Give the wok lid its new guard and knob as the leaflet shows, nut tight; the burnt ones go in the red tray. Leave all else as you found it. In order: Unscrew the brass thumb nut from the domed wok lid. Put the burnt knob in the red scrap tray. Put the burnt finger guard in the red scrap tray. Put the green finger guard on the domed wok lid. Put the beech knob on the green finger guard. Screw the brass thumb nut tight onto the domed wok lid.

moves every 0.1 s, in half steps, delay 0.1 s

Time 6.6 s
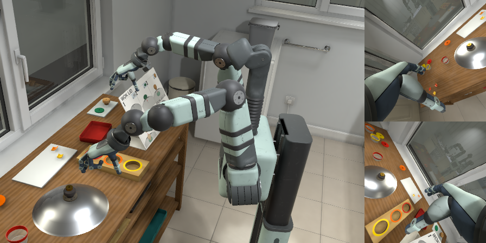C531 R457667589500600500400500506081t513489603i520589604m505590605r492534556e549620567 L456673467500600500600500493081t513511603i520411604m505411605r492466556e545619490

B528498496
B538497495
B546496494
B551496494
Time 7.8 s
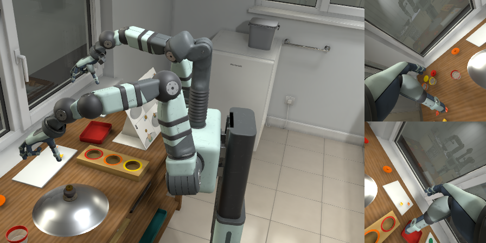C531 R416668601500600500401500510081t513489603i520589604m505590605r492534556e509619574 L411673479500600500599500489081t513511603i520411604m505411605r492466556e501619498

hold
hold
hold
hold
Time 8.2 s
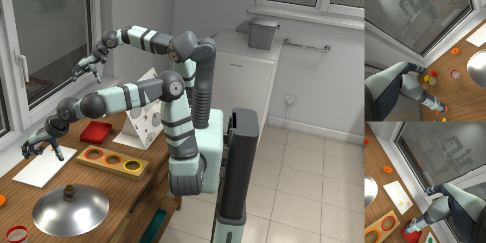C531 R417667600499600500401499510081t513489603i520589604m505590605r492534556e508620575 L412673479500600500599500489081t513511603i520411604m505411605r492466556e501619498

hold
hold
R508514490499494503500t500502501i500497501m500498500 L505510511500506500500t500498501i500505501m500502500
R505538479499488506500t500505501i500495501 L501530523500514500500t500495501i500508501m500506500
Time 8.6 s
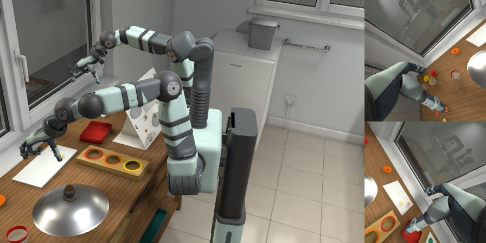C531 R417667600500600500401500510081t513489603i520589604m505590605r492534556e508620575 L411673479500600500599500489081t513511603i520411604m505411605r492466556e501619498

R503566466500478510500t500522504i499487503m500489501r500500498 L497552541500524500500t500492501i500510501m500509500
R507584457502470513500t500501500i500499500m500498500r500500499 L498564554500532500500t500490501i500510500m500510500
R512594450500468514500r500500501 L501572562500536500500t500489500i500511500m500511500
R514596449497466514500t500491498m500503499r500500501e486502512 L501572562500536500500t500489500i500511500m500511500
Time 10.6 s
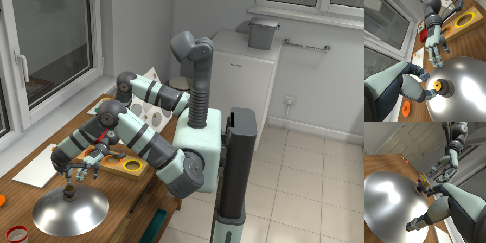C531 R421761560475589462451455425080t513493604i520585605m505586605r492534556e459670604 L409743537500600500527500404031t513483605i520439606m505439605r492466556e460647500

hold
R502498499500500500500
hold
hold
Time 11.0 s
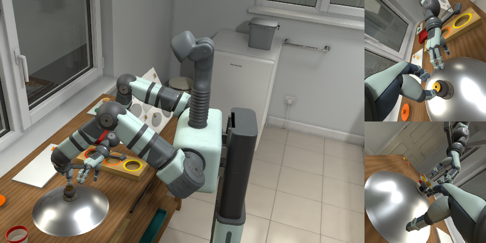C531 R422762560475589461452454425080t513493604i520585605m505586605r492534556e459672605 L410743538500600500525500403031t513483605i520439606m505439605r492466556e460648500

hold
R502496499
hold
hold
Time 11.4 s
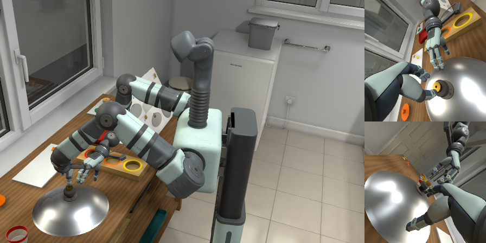C531 R422762560475589461452454425080t513493604i520585605m505586605r492534556e459671605 L410743538500600500526500403031t513483605i520439606m505439605r492466556e460648500

hold
R503504498 L502502499
R505508497 L502506499
R505518497 L499516498
R505526497 L499526498
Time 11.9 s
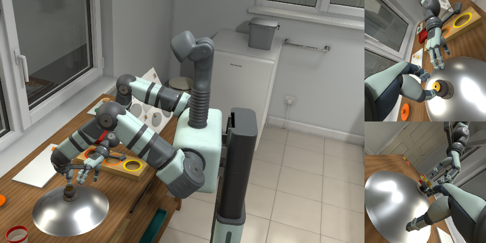C531 R422763559475589461452454425080t513493604i520585605m505586605r492534556e459673605 L410744538500600500526500403031t513483605i520439606m505439605r492466556e459649500

R503532498 L500534500
R503534498 L502534499
R503528498 L502526499
R503520501 L502518499
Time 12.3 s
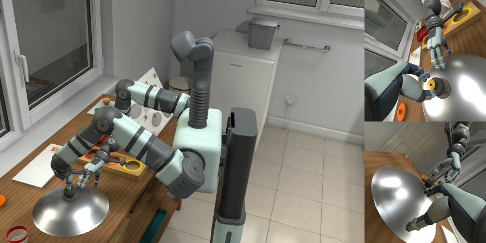C531 R422770559475589461452454425080t513493604i520585605m505586605r492534556e458679605 L409751537500600500526500403031t513483605i519439606m505439605r492466556e457653501

R503516501m500499501 L503512501
R502516499 L502508499
Ri500498501m500496502
R501514497m500495502 Lm500498501
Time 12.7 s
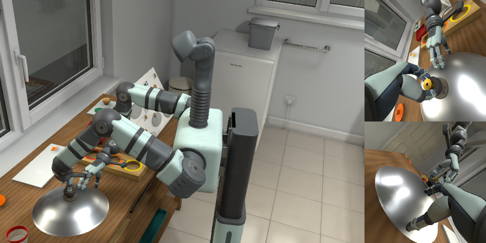C531 R423771559474588460453452426081t513493604i520587604m505589604r492534556e457682606 L409753538500600500526500403030t513483605i519439606m505440604r492466556e456655501

Ri500497501m500494502 Li501499500
Ri500496501m499493502
Rm499492502
Ri500496501m499492503 L499498496m501497502
Ri500496501m499491503 L501490494t500498500i500503500m501499501
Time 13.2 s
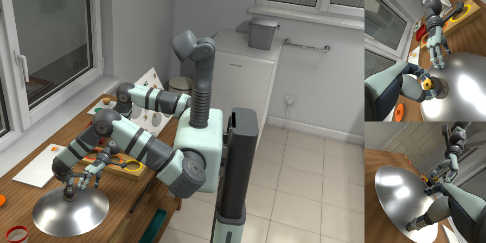C531 R422771559473587459453451426081t513493604i520587605m506589604r492534556e457682606 L409753538499600500526500403031t513483605i520439606m505440604r492466556e455655501

Ri500496501 Lt500495500i499506500m500504501
Rm499491502 Lt500495500i499506500m500506500
Ri500496501m499491502 Lt500495500i500506500m500506500
Rm499490502 Lt500496500i500502499m500501499
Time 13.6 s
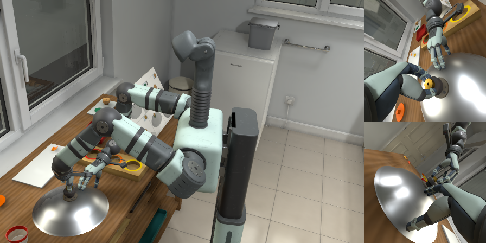C531 R422771559473587459453451427081t513493604i520586605m506588605r492534556e457682606 L409752537500600500526500403024t513479605i520443606m505442606r492466556e456654501

Lt500499500i500502499m500503499
L499500496t500493498i499505499m499506498r500500499
Ri499496501m499489502 Lt501486496i499509498m499509497r500500497
Lt501482494i499511497m499511496
hold
Rm499488502 Li498511497m500511496r500500498
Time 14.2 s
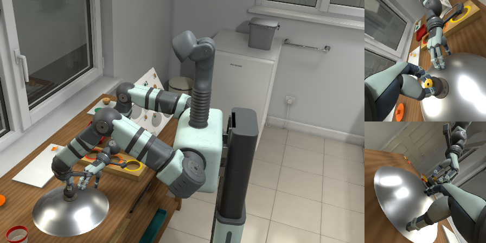C531 R422771559473587458454450427081t513493604i520585605m506587605r492534556e457682606 L409752537500600500525500403019t513476604i521446605m505443606r492466552e456654501

Lr500500498
Lr500500498
L498498497500496500500t502480493i498511496m500513495r500500498
Rm498487502 L499498496500484500500t502477491i498513495m500514494r500500498
Ri500497501 L499498496501468502500r500499498
L498498497499452503500m499515494r500499498e517474500
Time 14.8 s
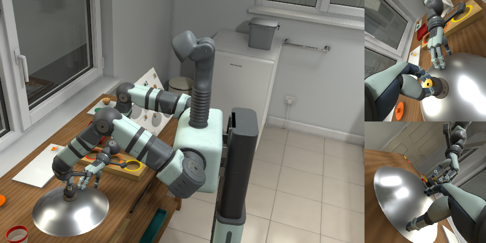C531 R422771559473587458454450427081t513493604i520585605m505587605r492534556e457682606 L409752537500600500533500405018t513476604i521447605m506443606r492466550e457653502

L498498497498442501500t503477491i497512496
L499498496500438500500t503480493i497510497m499513495r500499498e517474500
Rm499486502 L498498497500438500500t503478491i497511496m499514494e516478506
L499498496498442501500e513484505
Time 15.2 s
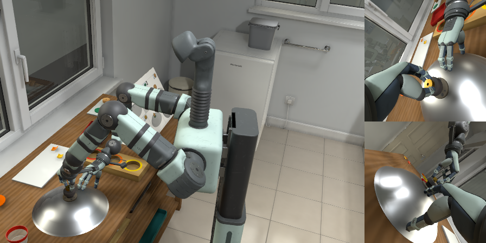C531 R422771559473587458454450427081t513493604i520585605m505587605r492534556e457682606 L409752538500600501568500427018t513475604i521446605m506443606r491465547e461647502

L499498496498450501500t502477491i498513495m499515494r500499500
Rm499485502 L499498496499468503500
Ri500498501
L499498496500498500500
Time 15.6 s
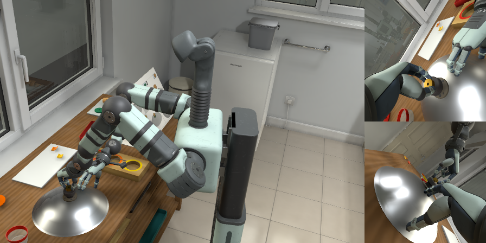C531 R422771559473587458454450427081t513493604i520585605m505587605r492534556e457682606 L409752538500600500586500449018t514475604i521446605m505443606r491464547e463646504

Rm499484502
hold
Rm499484501 L499498496500494500500e497502492
L501500497500464500500t501480493i497512497m500514495e494504492
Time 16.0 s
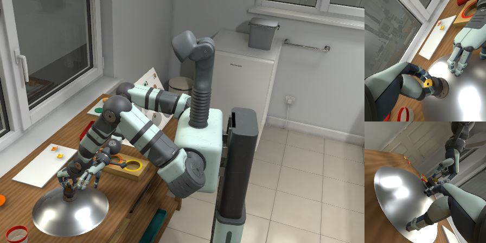C531 R422771559473587458454450427081t513493604i520585606m505587606r492534556e457682606 L409752538499600500587501450018t514475604i521446605m505443606r491464547e463646505

L499498498500432500500e495510506
Rm500484501 L499498498498414501500t501485495i497509497m500511496e487524516
Ri500499500 L501498497498418501500t500488497i498508498m500509497e484534523
Rm500484501 L501498494500446500500t500495499i500502499m500503499
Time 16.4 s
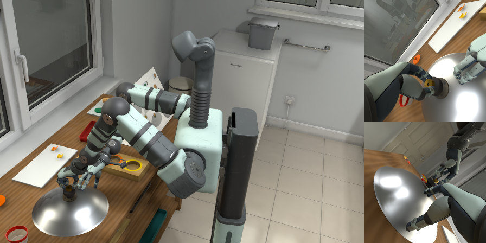C531 R422771559473587458454450427080t513493604i520585606m505586605r492534556e457682606 L409752538500600500599500488018t513476604i521446606m506443606r491464547e462648505

L501498494t500499500i501500500m500499500
Ri500501499 Lt501500500i500499500
Rm499484500 Lm500499500
L499500496t500500499i499500499
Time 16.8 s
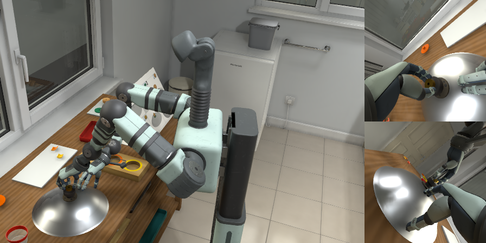C531 R422771559473587458454450427079t513493604i520584606m505586605r492534556e457682606 L409752538500600501599500512022t513477605i522444606m506441606r491464547e461650507

Ri500502498 Lt500503499i500498499m500497499
Ri500502498m499484500 Lt499507499i499493499m499494499r500501502
Ri500502498 Lt499509500i499491499r500501504
Ri501502497 Lt499506501i499494500m500498500r500501504
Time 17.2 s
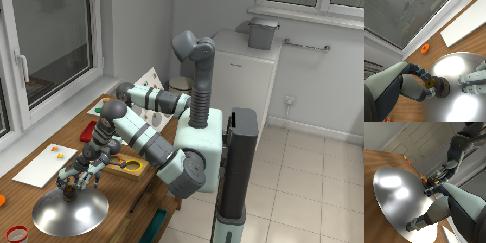C531 R422771559473587458454450427080t513493604i520584606m505586605r492534556e457682606 L409752537500600500599500512028t514480604i521441605m506439606r491464547e461650507

Ri501504497 L500500500500506500500t499502501i499498501r500501505
Ri501504497m500483501 L500500500500536500500i500501501r500501504
L499502498500568500500t500499500i500501500r500501504
Ri500499501 L499502496501592497500
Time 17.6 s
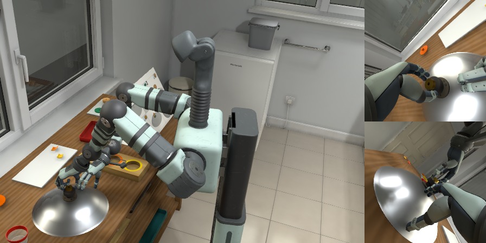C531 R422771559473587458454450427081t513493604i520588603m505587605r492534556e457682606 L409752538500600500600500495037t512486605i520436606m506436606r492466554e460649502

Ri499498502 L501500497501602497500
L501498497502608499500
Ri500498501 L499500498502610499500
L500500500503610498500
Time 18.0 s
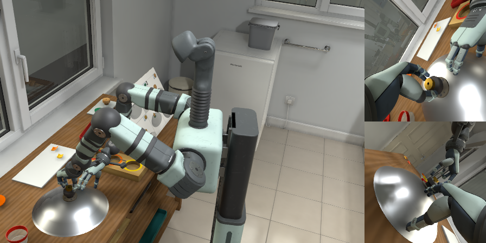C531 R422771559473587459454451427081t513493604i520587605m505586605r492534556e457682606 L409752537500600499577499436036t513485605i520436605m506436606r492466555e457649489

Rm500482502 L500500500503608498500
L500500500502608499500
Ri500499501 L500500500502610499500
L500500500502610499500
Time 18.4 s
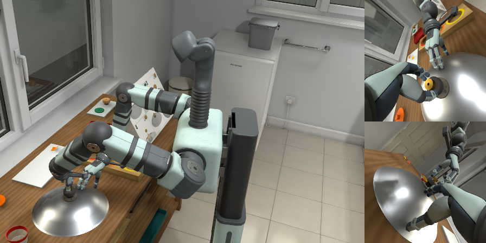C531 R422771559473587459453450427081t513493604i520586605m505586605r492534556e457682606 L409752537499600500499500400036t513485605i520436605m506436606r492466555e450661484

L502500499501608497500
L503500501499606498500
L502500499500606500500
Rm499482501 L500500500500598500500e496610558
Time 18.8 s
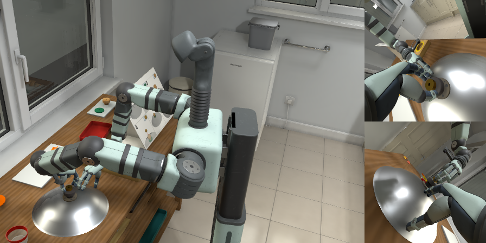C531 R422771559473587459454450427080t513493604i520586606m506586605r492534556e457682606 L409752537499600500427500431036t513485605i520436605m506436606r492466555e445682492

L502500499499584498500
Ri499500499 L503498501499550498500
Ri499500499
Ri500500499 L502498496500502500500
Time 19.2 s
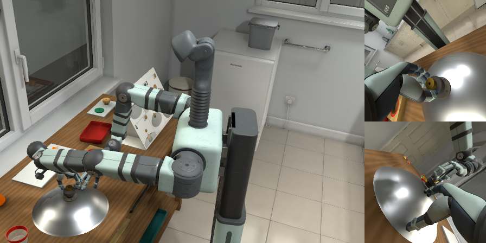C531 R422771559473587458454450427080t513493604i520585606m505586605r492534556e457682606 L408752538500600500404500473036t513485605i520436605m506436606r492466555e447694501

Ri500501499 L502498496
Ri500501498 Lt500498500i500502500m500502500
Ri500502498 L502500496t500497500i500501500
Ri501502497 L503502493t500493499i499503500m500504499r500500498
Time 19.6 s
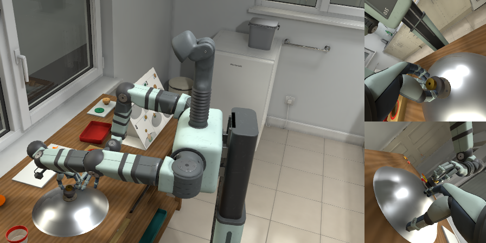C531 R422771559473587458454450427080t513493604i519585606m505585605r492534556e457682606 L408752537500600501403500474036t513485605i520436605m506437606r492466555e447694501

Ri501502499 Lt500498500i500502500m500503500r500501500
Ri500501501 Lt500496500i500505500m500505500
Ri500499502 Lt500497500i500505500m500505500r500500501
Lt500496500i500505500m500505500
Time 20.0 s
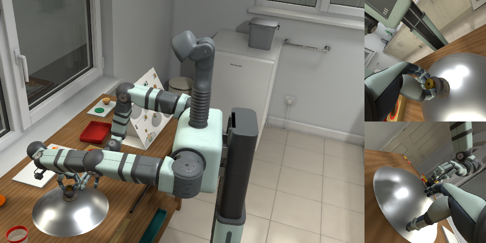C531 R422771559473587458454450427081t513493604i520587604m505586605r492534556e457682606 L408752537500600500403500474028t513481604i520440605m506441605r492467555e447694500

Lt500501500i500505500m500505500
Li500505500m500501500
Lt500499500i500501500m500501500
L501500497t500493499m500503499
Lt501489498i499503499m499505498r500500498
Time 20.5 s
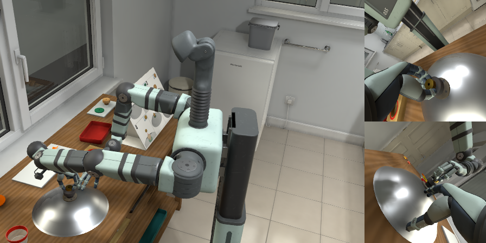C531 R422771559473587458454450427080t513493604i520586605m505586605r492534556e457682606 L409752537500600500403500474023t513481605i520445606m506445606r492466555e447694500

L501500497500494500500t500492498
L502500499498466501500t500492499i499506499m500506498r500500497
L503500498498432501500
L503498498500408500500t501492498i499506498m500506498r500500498
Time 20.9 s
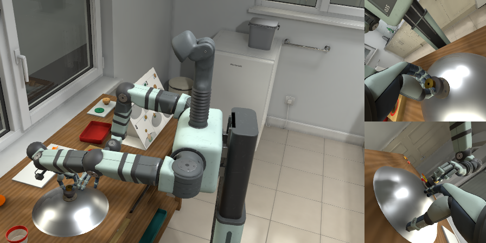C531 R422771559473587458454450427080t513493604i520586605m505586605r492534556e457682606 L408752537499600500406499465021t512478604i520445606m505445605r492466553e446691498

Rm500483501 L502498499502394499500t502490497r500500498
L501500497500392500500t503488497m499507498r500500498e519392460
L501498497500390500500t503487497m500506498r500500498
L502498496499390503500r500500498
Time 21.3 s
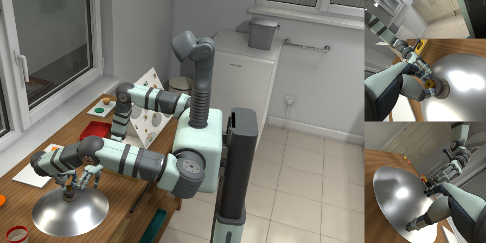C531 R422771559473587458454450427080t513493604i520586605m505586605r492534556e457682606 L409752537500600500453500412020t512479604i520446605m505446605r492466551e447670488

L502498496499390503500r500499498
L503498498498392501500m500507497r500499498
L502500499498390501500
L503500498498392501500
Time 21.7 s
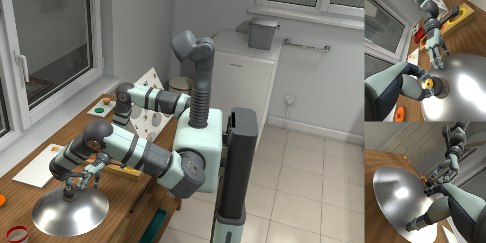C531 R422771559473587458454450427080t513493604i520586605m506586605r492534556e457682606 L409752537500600500530500405020t511478604i520445605m505445606r492465548e453654485

L503498498498392501500t503490497i499507498r500499499
L503498498498392501500
L502498499499394503500
Ri499499500 L502498499499402503500
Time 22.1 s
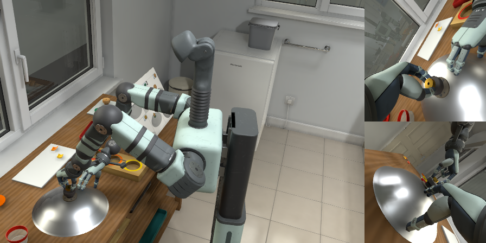C531 R422771559473587458454450427080t513493604i520586605m506586605r492534556e457682606 L409752537500600500593500463020t513477604i520444605m505444606r492464547e460647500

L502496499499414503500t501493499i499506499m500507498e502528557
L502498499498446501500t500497500i500502500m500502500
Rm499483500 L502498499500486500500t499500500i500499500m500499500
L503498498499532498500
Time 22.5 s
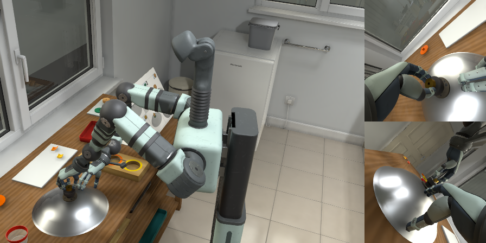C531 R422771559473587458454450427080t513493604i519585605m506586605r492534556e457682606 L409752537500600500599500511021t513478605i520444606m506444606r492464547e461650507

L503500498499568498500t500500499i500499499m500499499
L502502499501592497500t500501500i500499500m500499500
Ri501500500 L502502499502604499500t500504500i500498500m500497500
L502500499502606499500t500507500i499494500m500493499r500501502
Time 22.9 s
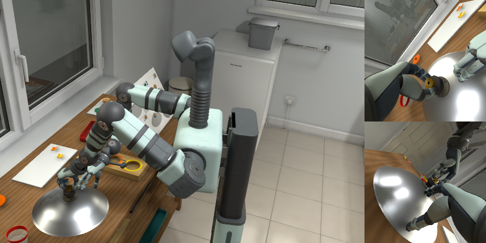C531 R422771559473587459454450427080t513493604i519585605m505586605r492534556e457682606 L409752537500600499595500470024t512478604i520441605m506442606r492464547e459648497

L500500500502608499500i499495500m500493499r500501504
Rm500483501 L499500498502610499500m500496499r500501504
L499502498501610497500m500499500r500501505
L499502498501608497500m500501500r500501504
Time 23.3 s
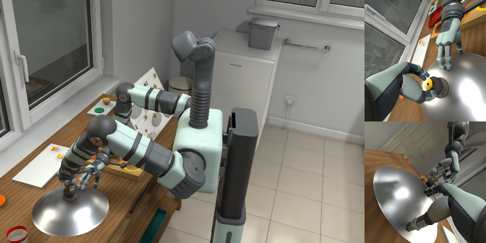C531 R422771559473587459454450427080t513493604i520586605m505586605r492534556e457682606 L409752537499600500546500411036t512485604i520436606m506435605r492465550e455652484

L499502498502608499500r500501504
L500500500502606499500m500501500r500500502
L502500499502608499500
Rm499483502 L502500499499608498500
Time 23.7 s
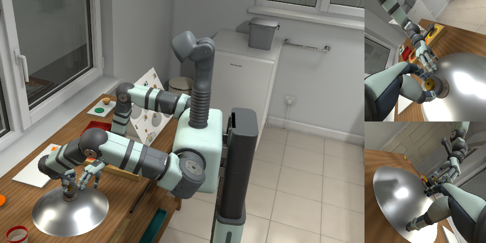C531 R422771559473587459454450427080t513493604i520586605m505586605r492534556e457682606 L409752537499600500470500405037t512485604i519436606m505436605r492466555e449665485

L502502499499606498500t500499501i500502500m500502500e487612548
L502500499500598500500t500496500i500506500m500505500
L501500497500586500500t500495500
L501500497499552498500t500495500i500506500m500505500
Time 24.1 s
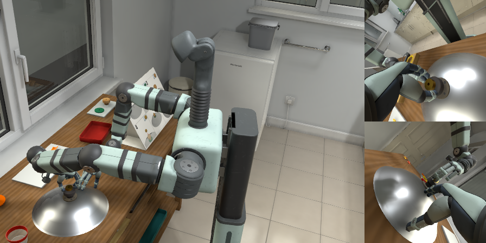C531 R422771559473587459454450427081t513493604i520586605m505586605r492534556e457682606 L408752537499600501408499460031t512483604i519440606m505439605r492466555e446690498

Lt500496500i500506500m500505500
L503498498t500496500i500506500m500505500
Lt500499500i500501500m500505500
Rm500482501 Lt500501500m500505500
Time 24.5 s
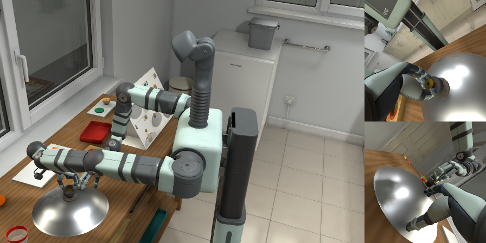C531 R422771559473587458454450427081t513493604i520586605m505586605r492534556e457682606 L408752537500600500403500474023t512480605i520444606m505444605r492466555e447693500

L501500497500494500500t501495499i500504499m500501499
L501500497500466500500t501490498i500507498m500503498r500500498
L501500497498432501500
L502498499498408501500r500500497
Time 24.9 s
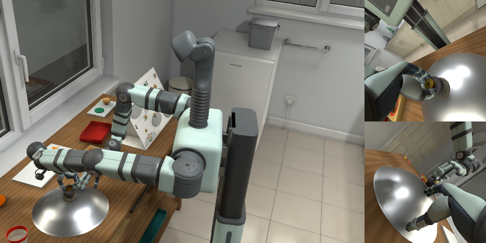C531 R422771559473587458454450427081t513493604i520586605m506586605r492534556e457682606 L408752537500600500409500458021t512479604i520446606m506444605r492466554e446687495

L502498499501396502500t502491498m499505498
L502498499501390502500t503489497i498506498m499506498r500500498
L502498499501390502500r500500498e524404464
L502498499500392500500r500500498
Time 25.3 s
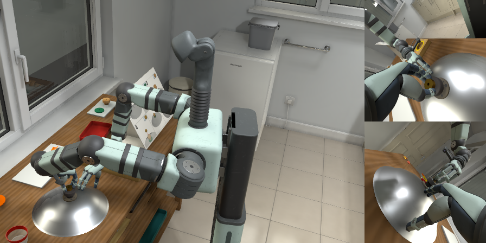C531 R422771559473587458454450427080t513493604i520586605m505586605r492534556e457682606 L409752537500600500462500408020t511479604i520446605m505445605r492466552e449665486

L501498497500390500500i499506499r500500498
L501498497498392501500r500500498
L502498499498392501500
L502498499498392501500
